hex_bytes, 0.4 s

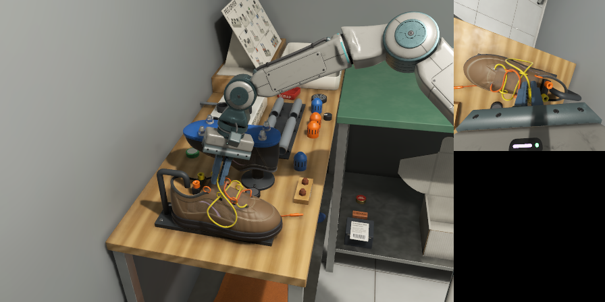R -62 627 836, -30 94 -16, -94 -32 -8, 7. Camera 786, -4 55 84, 100 6 0

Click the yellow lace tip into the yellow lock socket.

79082083D7CD7858E6FFE
